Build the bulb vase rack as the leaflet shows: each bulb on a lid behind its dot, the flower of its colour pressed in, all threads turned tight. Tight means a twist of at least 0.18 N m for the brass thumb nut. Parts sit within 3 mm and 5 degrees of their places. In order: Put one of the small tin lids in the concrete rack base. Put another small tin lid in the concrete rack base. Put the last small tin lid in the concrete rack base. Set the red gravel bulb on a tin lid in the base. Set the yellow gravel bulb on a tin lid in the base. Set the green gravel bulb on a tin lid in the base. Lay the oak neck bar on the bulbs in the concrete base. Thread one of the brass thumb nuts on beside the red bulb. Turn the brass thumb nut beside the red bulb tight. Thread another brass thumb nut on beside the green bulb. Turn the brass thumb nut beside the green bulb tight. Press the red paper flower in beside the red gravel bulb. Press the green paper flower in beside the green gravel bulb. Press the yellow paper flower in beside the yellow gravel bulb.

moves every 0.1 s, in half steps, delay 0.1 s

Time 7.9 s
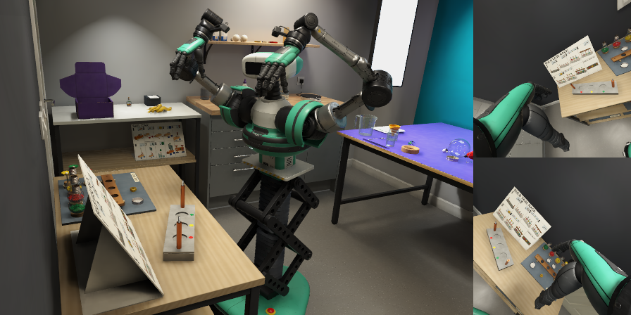C518 R464541586500600500427500432096t515488623i523606624m506606625r490540566l478539560e449541665 L535541529499600499573501569096t515512623i521394624m504394625r487393622l472396602e623540561

B528550541
B525544536
B520536530
B516527522
B510517514
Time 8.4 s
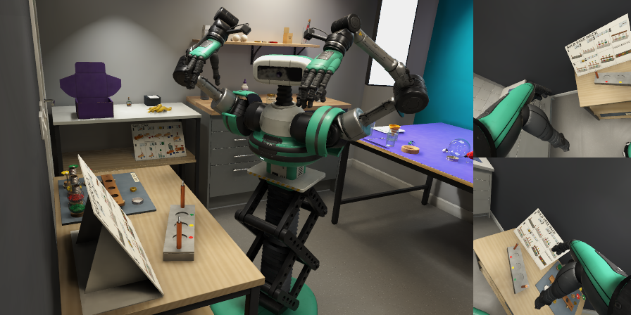C518 R479541551500600500436500424096t515488623i523606624m506606625r490540566l478539560e454541628 L557541504499600500564501577096t515512623i521394624m504394625r487393622l472396602e639540547

B505507506
hold
hold
hold
hold
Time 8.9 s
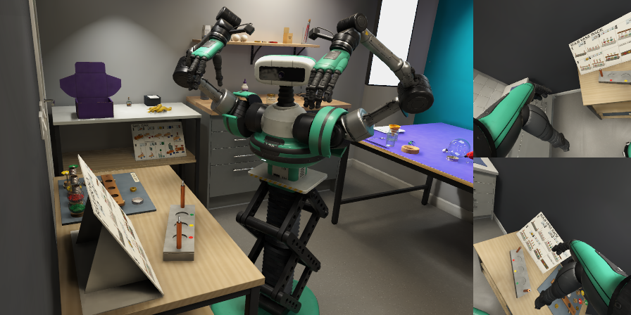C518 R480540550500600500436500423096t515488623i523606624m506606625r490540566l478539560e455541625 L558541504499600499563501578096t515512623i521394624m504394625r487393622l472396602e641540546

hold
E492505
E469518
E436537
E403557
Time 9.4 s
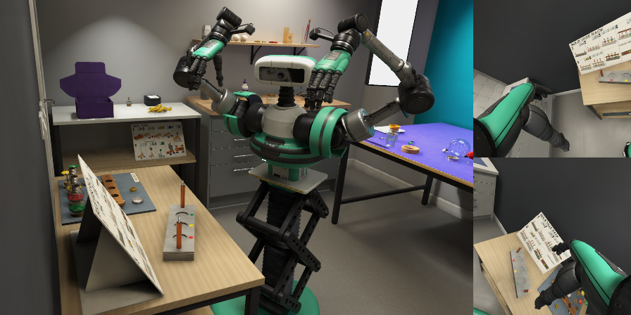C518 R480541549500600500436500423096t515488623i523606624m506606625r490540566l478539560e455541625 L558541503499600499563501578096t515512623i521394624m504394625r487393622l472396602e641540546

E380570
E373575
E383569
E410553
E446532
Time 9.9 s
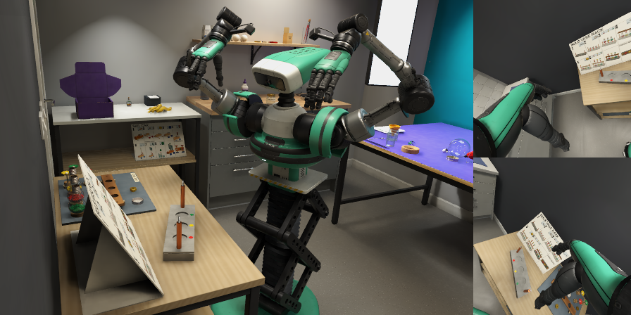C518 R480541549500600500436500423096t515488623i523606624m506606625r490540566l478539560e455541625 L558541503499600499563501578096t515512623i521394624m504394625r487393622l472396602e641540546

hold
hold
hold
hold
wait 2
R491502505500504500500t500503501i500494501m500497500
